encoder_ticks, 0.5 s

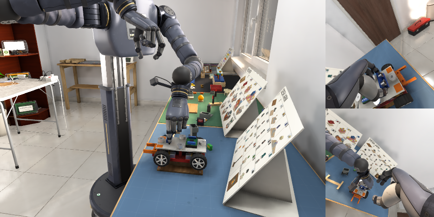R joints 89 72 -76 134 78 -68 36, 430 -202 1142, 0 0 -100, 86 50 1, 37, tips 15 21 124, 24 73 125, 6 73 125, -10 40 66, -22 39 60. L joints 45 -2 -66 72 37 -57 10, 507 -171 865, -4 -3 -100, -59 81 0, 27, tips 15 -18 124, 15 -74 125, 6 -45 63, -10 -43 56, -22 -42 51. Torso joints 780. Base. Camera 996 -687 1216, -68 66 -33, 70 72 0
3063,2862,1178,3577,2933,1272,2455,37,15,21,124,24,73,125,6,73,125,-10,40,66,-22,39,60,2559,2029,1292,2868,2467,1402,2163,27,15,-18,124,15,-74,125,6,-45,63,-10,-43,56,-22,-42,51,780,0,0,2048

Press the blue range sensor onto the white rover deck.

3064,2862,1178,3578,2933,1271,2456,37,15,21,125,24,74,125,6,73,125,-10,40,66,-21,39,60,2557,2028,1290,2859,2469,1410,2154,12,18,-53,114,20,-40,114,6,-45,63,-10,-42,56,-21,-41,52,780,0,0,2048
